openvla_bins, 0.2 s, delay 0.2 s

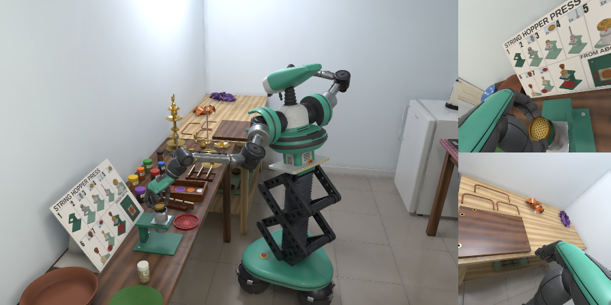R 307 -374 2514, 0 91 41, -62 -32 72, 96, tips 15 -12 123, 21 106 124, 4 106 125, -13 107 122, -28 104 102. L -277 200 1461, -3 91 41, 93 -12 34, 36, tips 15 -17 124, 24 -67 125, 6 -68 125, -10 -43 56, -22 -42 51. Base. Camera 1748, 0 -91 -41

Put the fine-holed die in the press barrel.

128 128 128 128 128 128 255 128 128 128 128 128 128 128 128 128 128 128 128 128 128 128 128 132 129 129 128 129 56 128 128 128 128 128 128 128 128 128 128 128 128 128 128 128 128 128 128
